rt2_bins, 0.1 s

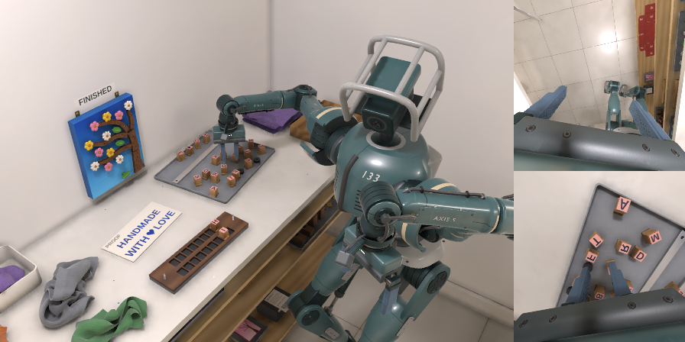R 240 -536 901, 1 0 -100, 93 -38 1, 33. L 369 348 1164, 0 0 -100, 0 -100 0, 110. Base. Camera 866 832 1927, -38 -71 -59, -88 48 -1

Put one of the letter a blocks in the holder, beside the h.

0 114 110 128 128 128 144 179 128 128 128 128 128 128 0 128 128 128
